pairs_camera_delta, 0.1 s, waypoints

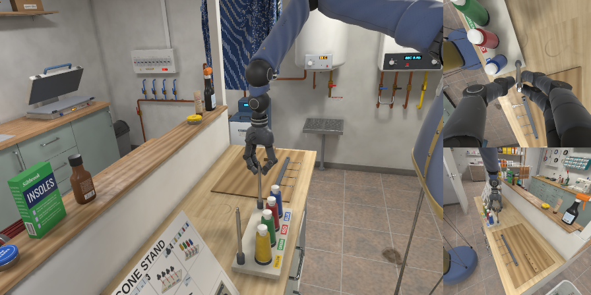R 149 81 1162, 8 92 39, -75 -21 63, 10, tips 0 -16 177, 15 17 178, -15 16 178. Base. Camera 1600, -7 -92 -39

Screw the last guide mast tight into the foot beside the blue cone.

position x=+0 y=+0 z=+0 grip=-6 thumb thumb_x=+0 thumb_y=+3 thumb_z=+0 index index_x=+0 index_y=-3 index_z=+0 middle middle_x=+0 middle_y=-3 middle_z=+0 | base forward=+0 left=+0 turn_left=+0.0
